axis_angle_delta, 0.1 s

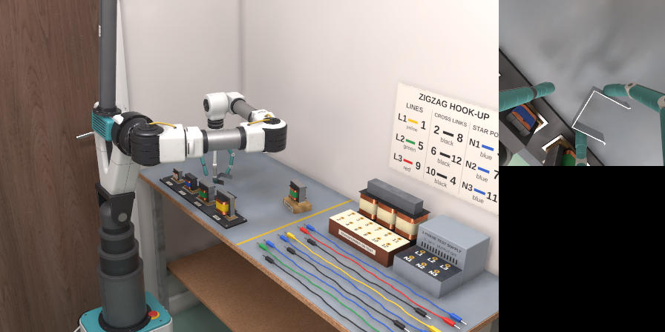R 434 33 854, 0 0 -100, 41 -91 0, 71, tips 0 -47 200, 34 19 200, -35 19 200. Base. Camera -623 -1727 1837, 51 75 -42, 82 -57 0

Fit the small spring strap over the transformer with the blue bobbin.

position: 0.1 2.7 0.1; rotation: -0.01 -0.02 -1.00 20.3; gripper: 5.6; thumb: 0.0 0.0 0.0; index: -0.3 -0.1 0.0; middle: 0.4 -0.1 0.0
base: 0.0 0.0 0.0
